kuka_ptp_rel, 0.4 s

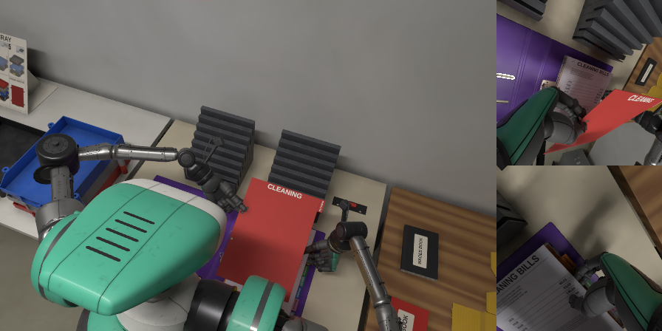R joints 27 74 -26 116 87 -85 109, 402 -261 57, -16 77 -62, 12 -60 -79, 24, tips 15 28 124, 23 67 125, 6 68 125, -10 41 61, -21 38 57. L joints 103 48 -102 113 130 -43 100, 405 -51 194, -41 -91 -7, -29 6 95, 0, tips 15 -42 123, 25 -51 125, 6 -52 124, -9 -41 57, -20 -37 56. Torso joints 202. Base. Camera -153 -252 1137, 59 20 -78, 35 -94 2

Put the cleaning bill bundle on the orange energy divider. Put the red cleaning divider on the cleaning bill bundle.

R: PTP_REL {A1 -1.47, A2 2.36, A3 0.70, A4 -0.39, A5 0.57, A6 1.40, A7 -1.44}
R: GRIP(24.6)
R: SET_middle({middle_x 0.5, middle_y -1.3, middle_z -0.1})
R: SET_ring({ring_x -0.8, ring_y 0.3, ring_z 2.0})
R: SET_little({little_x -0.5, little_y 1.1, little_z 1.1})
L: PTP_REL {A1 0.00, A2 0.06, A3 0.00, A4 0.04, A5 0.01, A6 -0.01, A7 -0.03}
